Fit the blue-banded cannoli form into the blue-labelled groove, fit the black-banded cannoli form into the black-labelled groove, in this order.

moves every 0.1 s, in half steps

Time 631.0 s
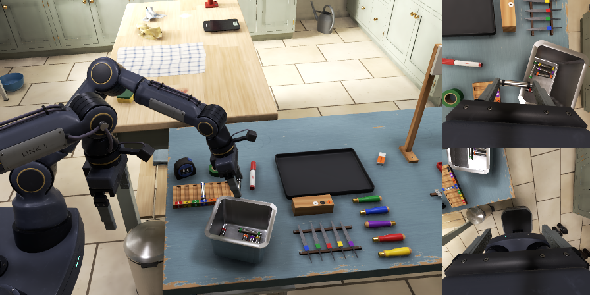C537 R440648404500600500495500400110e378589357 L506696468527596492493494400070e419620500

L473534589501486530500
L476550575501488526500
L480562560502490522500
L481568548502492518500
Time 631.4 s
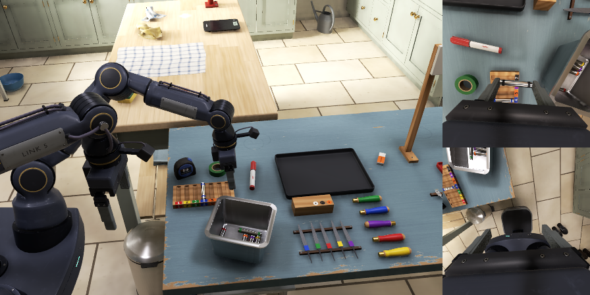C537 R440648404500600500495500400110e378589357 L502706485509599494503493400070e422626504

L484562540501494514500
L489548527501496510500
L492532517501496506500
L495516507
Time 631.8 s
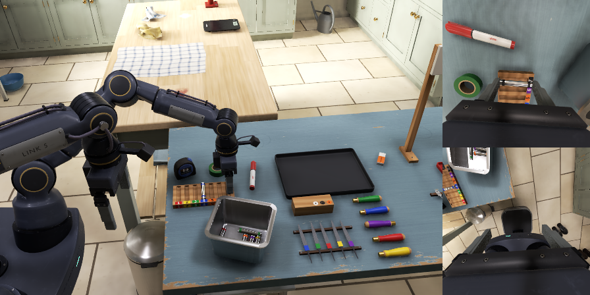C537 R441648404500600500495500400110e378589357 L500716491501600494507494400070e425632505

hold
hold
hold
L498504498
L498510500500502500500
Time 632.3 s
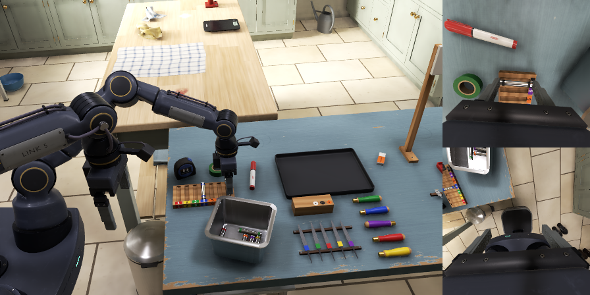C537 R440648404500600500495500400110e378589357 L499717491501600494507494400070e426633506

L496512500
L498506502
L498504500504500500500
L498504500508500499500
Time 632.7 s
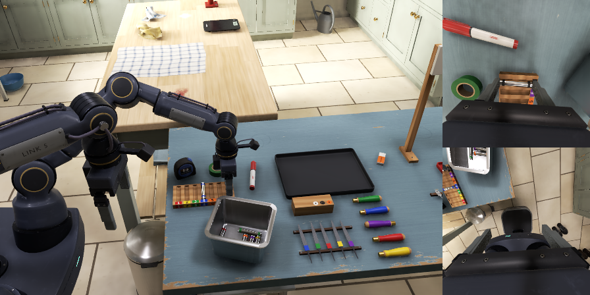C537 R440648404500600500495500400110e378589357 L499720492500600495507495400070e426634506

L498502496508500501500
L498500496508500501500
hold
hold
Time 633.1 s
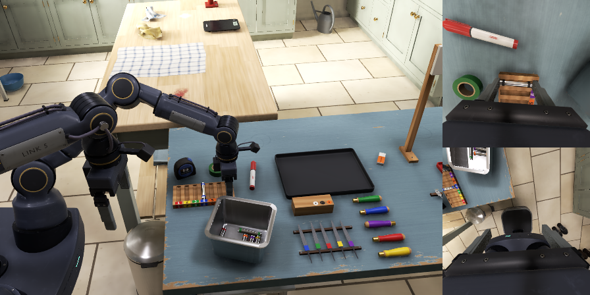C537 R441648404500600500495500400110e378589357 L499721492500600500507500400070e427633504

hold
L498498498500500500510
hold
hold
hold
